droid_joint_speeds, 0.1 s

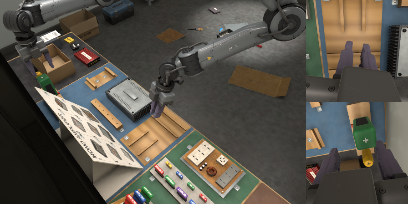R joints 16 -5 9 82 -41 -100 -56, 514 -211 258, 1 2 -100, 100 -2 1, 64. L joints -19 39 -38 108 -4 -52 45, 278 208 133, 34 -7 -94, -20 -98 0, 17. Torso joints 767. Base. Camera 645 677 868, -40 -53 -75, -74 66 -7

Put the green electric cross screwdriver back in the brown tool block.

[-0.53, -0.22, 0.14, 0.71, -0.13, -0.18, -0.09, 0.32, 0.01, -0.01, 0.00, 0.00, -0.01, 0.00, 0.00, 0.82, 0.000, 0.000, 0.000, 0.00]
